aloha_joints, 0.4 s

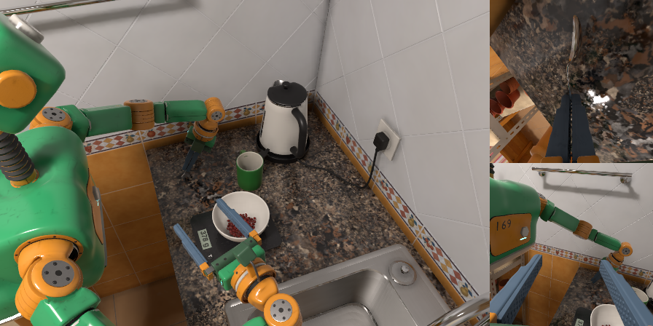R joints 54 58 -44 84 -24 91 -81, 317 -104 324, -30 95 -7, 95 30 3, 80. L joints 61 30 -59 36 62 -105 -115, 349 299 32, -44 3 -90, 80 -45 -40, 1. Torso joints 926. Camera 268 -499 895, 22 64 -74, 94 -33 -1
[1.063, 0.532, -1.022, 0.635, 1.076, -1.826, -2.015, 0.02, 0.939, 1.008, -0.773, 1.470, -0.418, 1.592, -1.408, 1.00, 0.926]

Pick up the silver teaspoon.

[1.061, 0.421, -1.180, 0.683, 0.939, -1.841, -2.269, 0.00, 0.938, 1.008, -0.773, 1.470, -0.417, 1.592, -1.408, 1.00, 0.926]
